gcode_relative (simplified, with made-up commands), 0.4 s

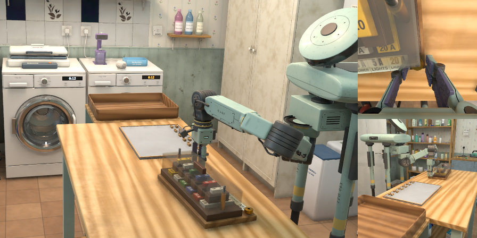R 575 -80 45, -1 0 -100, 0 -100 0, 38. Base. Camera 1184 1472 708, -30 -91 -28, -95 30 6

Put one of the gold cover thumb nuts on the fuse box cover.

G91 G1 X0.2 Y0.2 Z-1.1 A-0.1 B-0.4 C0.0 S16.8
